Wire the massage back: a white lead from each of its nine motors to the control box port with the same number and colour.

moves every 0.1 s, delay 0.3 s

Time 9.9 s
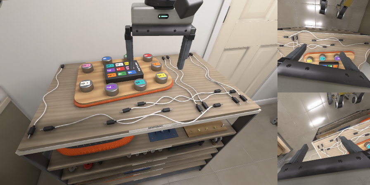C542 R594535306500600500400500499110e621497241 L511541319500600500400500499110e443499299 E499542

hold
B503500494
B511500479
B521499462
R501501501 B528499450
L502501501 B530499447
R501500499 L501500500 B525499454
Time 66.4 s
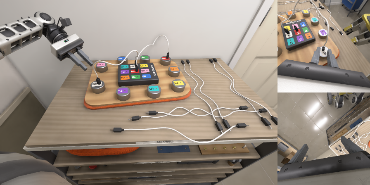C543 R619535254500600500411500545110e613497184 L452563361568564465444514418023e400533311 E526543

L552480482521517496500e507496506
L555491481520517496500
L556502480520517497500
L556510480520517497500
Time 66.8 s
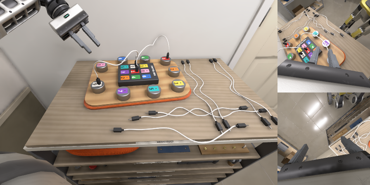C543 R619535254500600500411500545110e613497184 L469546355564571471428542444029e401529312 E526543

L556515481519517498500
L555517481519517498500
L555517481519518498500e528502518
L555518481518518499500e534499519
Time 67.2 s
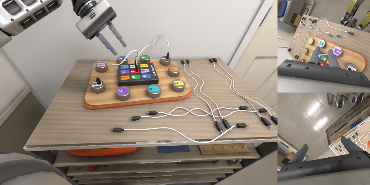C543 R619535254500600500411500545110e613497184 L493547347560577477420557480029e408531318 E526543

L555517481518518500500
L554518481518518500500
L553519481518519500500
L551520482517518501500
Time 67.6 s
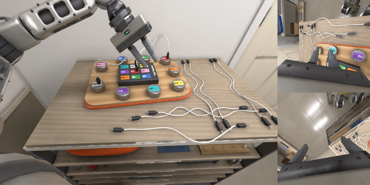C543 R619535254500600500411500545110e613497184 L517555338556581483421558518029e423531326 E526543

L549521483516517501500
L547522483515517501500
L546523484515518501500e548501501
L545524484515518502500e548499498
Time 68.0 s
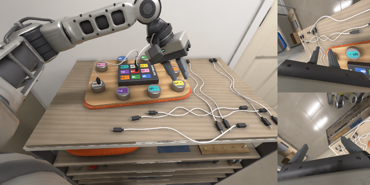C543 R619535254500600500411500545110e613497184 L543564328551585491433546557029e444533331 E526543

L545524484515518502500
L546524485515517503500
L546523485514517503500
L544523485513518503500
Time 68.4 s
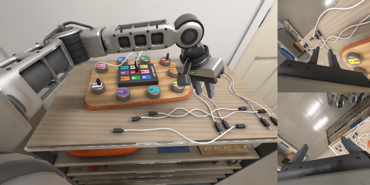C543 R619535254500600500411500545110e613497184 L560574322548588496449531580029e465534330 E526543

L541522486513517503500
L535519488511514503500
L527514491508511502500e530501482
L517509495505507501500e519498488
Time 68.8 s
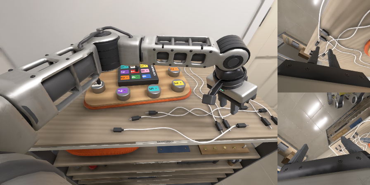C543 R619535254500600500411500545110e613497184 L582585314543590503475509596029e487536322 E526543

L507504498e508499495
hold
hold
hold
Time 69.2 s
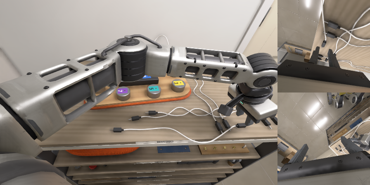C543 R619535254500600500411500545110e613497184 L590589311541591506486500599029e496536316 E526543

hold
L502504501501502493495
L504508502501505485500
L504510502501506481500
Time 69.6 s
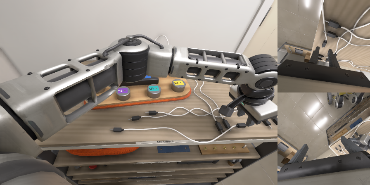C543 R619535254500600500411500545110e613497184 L590589311542591506485500599029e495536316 E526543

L504510501502506480500
L503511500502505484500
L502512500501503489500
L502512500501501494500
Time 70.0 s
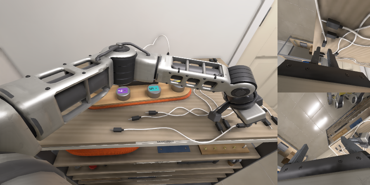C543 R619535254500600500411500545110e613497184 L592593311564577504494501600024e486544321 E526544

L501511500
L500507500
L500502500500500500476
hold
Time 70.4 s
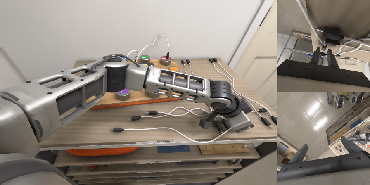C543 R619535254500600500411500545110e613497184 L592598311572570503496500600024e482550321 E526543

hold
hold
L500498500
L499487501
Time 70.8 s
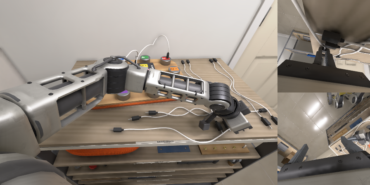C543 R619535254500600500411500545110e613497184 L592598311572570503496500600012e482550321 E526543

L496474504502501502500
L488464513506503509500
L480459520510504515500e499454508
L476456525512505519500
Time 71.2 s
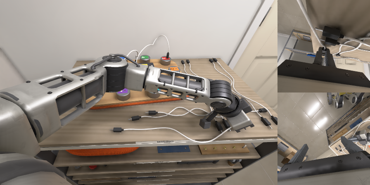C543 R619535254500600500411500545110e613497184 L592593312571570503497499600012e482547322 E526543

L473456527512506521500
L472455528512507522500
L472455529512507522500
L472456529511507523500
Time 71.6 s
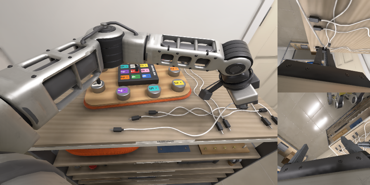C543 R619535254500600500411500545110e613497184 L582574322551585512507482598012e482527325 E526543

L471458530510508523500
L468463532509508523500
L465469536509508524500e510475487
L462478539509508525500e509482489
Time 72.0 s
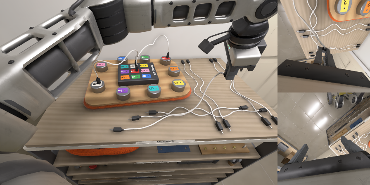C543 R619535254500600500411500545110e613497184 L570555335523595523526471592012e485512320 E526543

L460485541508508524500e507490493
L459491543506508524500e506496494
L459492543506507524500
L460497541505507525500
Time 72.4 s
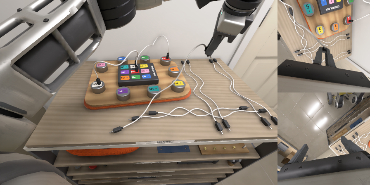C543 R619535254500600500411500545110e613497184 L554545352493594534547473584012e488505316 E526543

L462503539504507525500
L469513532503507522500
L477519524503505519500
L485519515502504514500
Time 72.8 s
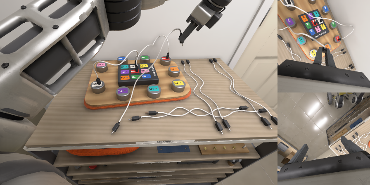C543 R619535254500600500411500545110e613497184 L536544370464583543563488577012e492507314 E526543

L492515509501503508500
L496508504501501504500
L499503501
L501500500500500500500
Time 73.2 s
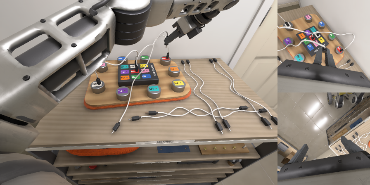C543 R619535254500600500411500545110e613497184 L529551378450572548569500573012e494513315 E526544

hold
hold
hold
L486500503
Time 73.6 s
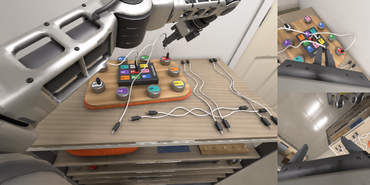C543 R619535254500600500411500545110e613497184 L529551378449572548569500573012e495514315 E526543

L472500506e465486518
L462502509e457486519
L463508508e459492516
L475523505e473503512
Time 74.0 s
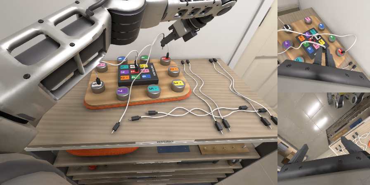C543 R619535254500600500411500545110e613497184 L523552380449571548569500572012e487511319 E526543

L490536502
L498543500
L500542500
L500536500
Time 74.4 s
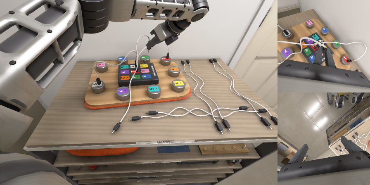C543 R619535254500600500411500545110e613497184 L512561382449572548569500573012e476512325 E526543

L500527500
L500518500
L500512500
L501508500
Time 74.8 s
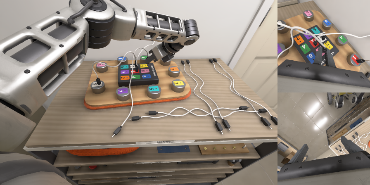C543 R619535254500600500411500545110e613497184 L512576382449572548569500573012e476521326 E526543

L501506500
L500506500500500499500
L499505501
L499507501
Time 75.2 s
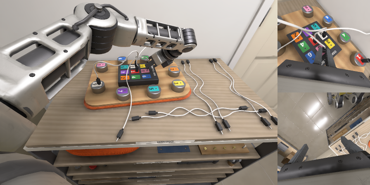C543 R619535254500600500411500545110e613497184 L512581382449572548569500573012e477523326 E526543

L499509501
hold
hold
hold
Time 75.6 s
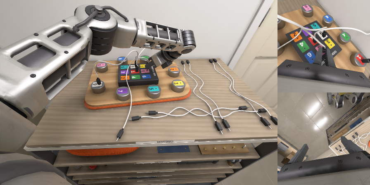C543 R619535254500600500411500545110e613497184 L512582382450571548569499573012e477524327 E526543

L500506500498500499500
L500510500
L499513500498500499500
L499515500
L499515501497501498500
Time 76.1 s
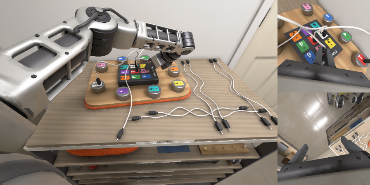C543 R619535254500600500411500545110e613497184 L512583383450572548569500573012e477525327 E526544

L499513501
L499512501
Le499500500
L498512501
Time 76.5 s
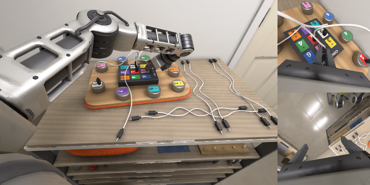C543 R619535254500600500411500545110e613497185 L512584383450572548569500573012e477526327 E526544

hold
hold
L499509501499500499500
L500506500499500500500
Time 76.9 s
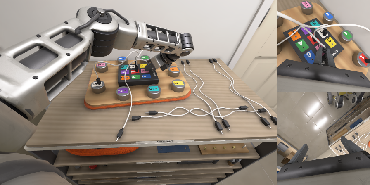C543 R619535254500600500411500545110e613497185 L512584383450572548569499572012e477524327 E526543

L500503500499500500500
L500501499500500500500
L501499499500500500500
hold
L501498499
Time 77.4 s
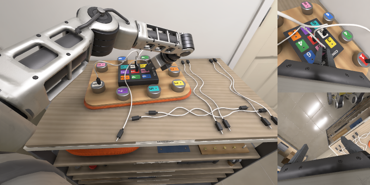C543 R619535254500600500411500545110e613497184 L512584383450572548569500573012e477524326 E526543

hold
hold
L501498499500500500511
hold
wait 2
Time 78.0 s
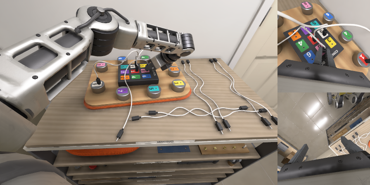C543 R619535254500600500411500545110e613497184 L512584382450572548569500573022e477524326 E526544

L503495497497500497500
L508485493493500492500
L512473489489500488500
L515463485486500486500
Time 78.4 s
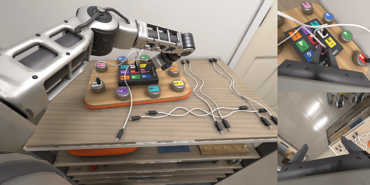C543 R619535254500600500411500545110e613497184 L512583382450572548569500572023e477523326 E526543

L513454485484503488500
L507446489483509494500
L499445487481516500506
L492449478479522503500e497476494
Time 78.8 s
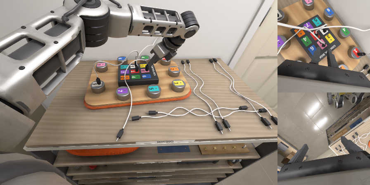C543 R619535254500600500411500545110e613497184 L518570377464587534569501572023e472515327 E526543

L486466467479524503500e481476496
L480492457481522501500e464478500
L475513450482521500500e457482501
L474522446482520500500e456492501
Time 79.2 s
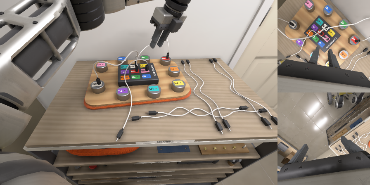C543 R619535254500600500411500545110e613497184 L516547369471594515585519549029e469505325 E526544

L474524445482519499500e459504503
L475526446483519498500e462510503
L476529449483519497500
L478532452483519496500
